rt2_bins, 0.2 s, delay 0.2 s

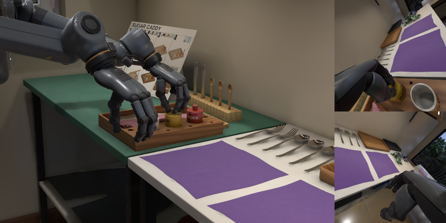R 412 -489 956, 0 -1 -100, 76 -65 1, 55, tips 16 11 124, 27 82 125, 6 83 125, -16 83 121. L 581 -138 893, 8 -2 -100, -86 51 -8, 9, tips 17 -33 123, 24 -55 124, 6 -62 124, -14 -42 56. Base. Camera 294 -1378 1264, 20 94 -29, 98 -21 2

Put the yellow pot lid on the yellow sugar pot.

0 128 128 128 128 128 128 107 128 128 128 128 128 128 128 128 128 128 128 128 128 131 139 128 128 129 193 128 129 128 129 125 128 128 127 128 128 128 130 128 128 128
